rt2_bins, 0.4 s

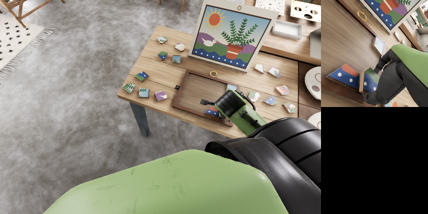R 293 -377 55, -22 -12 -97, 68 -73 -7, 31, tips 15 15 125, 15 76 125, 7 45 63, -11 43 56. Base. Head -17 64. Camera 109 -19 683, 42 -13 -90, -30 -95 0

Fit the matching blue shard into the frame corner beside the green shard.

0 128 128 128 128 128 130 214 128 128 128 128 128 128 128 128 128 128 128 128 127 128 125 128 128
